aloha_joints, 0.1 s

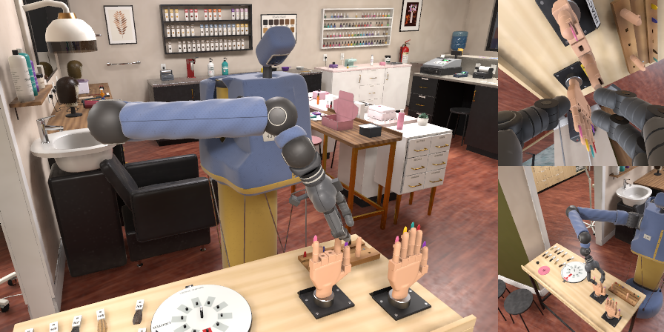R joints 113 57 -102 112 -61 23 14, 748 -209 259, 14 49 -86, -78 59 21, 26, tips 0 -25 176, 15 24 175, -15 24 178. Torso joints 661. Base. Camera 1357 -832 767, -81 45 -36, 50 87 -2
[1.969, 0.987, -1.780, 1.948, -1.071, 0.394, 0.240, 0.17, 0.000, -0.025, 0.176, 0.015, 0.024, 0.175, -0.015, 0.024, 0.178, 0.661, 0.000, 0.000, 0.000]

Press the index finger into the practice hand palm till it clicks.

[1.949, 0.989, -1.791, 1.957, -1.057, 0.360, 0.229, 0.17, 0.000, -0.025, 0.176, 0.015, 0.024, 0.179, -0.015, 0.024, 0.178, 0.659, 0.000, 0.000, 0.000]
